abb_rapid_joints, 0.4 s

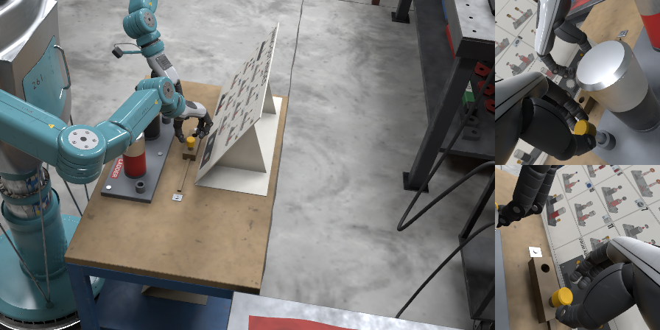R joints 83 19 -92 97 52 -57 45, 498 34 75, 0 0 -100, 74 67 0, 37, tips 15 21 125, 21 73 126, 4 72 126. L joints 106 51 -120 135 40 -52 74, 405 139 90, 0 -1 -100, -87 50 -1, 17, tips 15 -29 124, 21 -61 126, 4 -60 125. Torso joints 327. Base. Camera 729 -1095 1123, -4 71 -71, 99 14 8
T_ROB_R: MoveAbsJ [83.3,19.2,-91.9,96.7,51.8,-56.7,44.8], vmax, fine, tool0;
T_ROB_R: g_MoveTo 37.2;
T_ROB_R: Set_thumb [15.2,20.5,124.5];
T_ROB_R: Set_index [20.9,72.9,125.8];
T_ROB_R: Set_middle [3.8,72.4,125.7];
T_ROB_L: MoveAbsJ [105.8,51.5,-120.2,134.8,39.6,-52.0,73.6], vmax, fine, tool0;
T_ROB_L: g_MoveTo 17.0;
T_ROB_L: Set_thumb [15.0,-28.7,124.4];
T_ROB_L: Set_index [20.8,-61.4,125.9];
T_ROB_L: Set_middle [3.8,-60.1,125.3];
Set_torso [327.3];
Set_base [0.0,0.0,0.0];

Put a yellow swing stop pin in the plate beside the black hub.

T_ROB_R: MoveAbsJ [81.4,18.7,-92.6,95.4,49.8,-55.4,45.0], vmax, fine, tool0;
T_ROB_R: g_MoveTo 37.0;
T_ROB_R: Set_thumb [15.2,20.0,124.5];
T_ROB_R: Set_index [21.0,72.8,125.9];
T_ROB_R: Set_middle [3.8,71.9,125.2];
T_ROB_L: MoveAbsJ [102.6,51.1,-120.4,133.5,36.0,-51.5,74.6], vmax, fine, tool0;
T_ROB_L: g_MoveTo 2.0;
T_ROB_L: Set_thumb [16.0,-39.0,122.0];
T_ROB_L: Set_index [20.4,-53.1,123.4];
T_ROB_L: Set_middle [4.0,-57.5,124.4];
Set_base [0.1,-0.1,0.0];
